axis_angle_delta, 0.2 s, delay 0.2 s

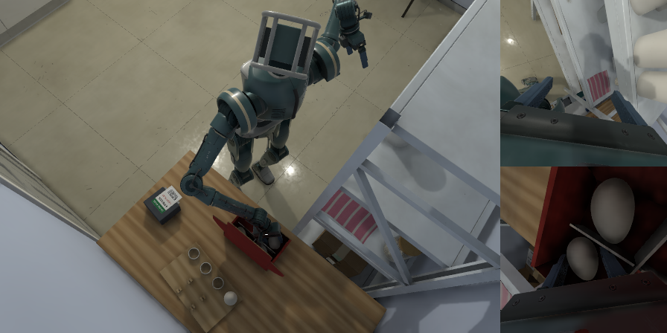R 491 -304 37, 46 15 -88, -51 -77 -40, 59. L 155 283 536, 51 19 -84, 84 -31 44, 110. Base. Camera 624 -672 1671, -27 28 -92, 59 81 7

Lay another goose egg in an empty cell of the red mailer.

right position: 0.0 -0.1 2.5; gripper: 5.9
left position: 0.0 0.0 0.0
base: 0.0 0.0 0.0
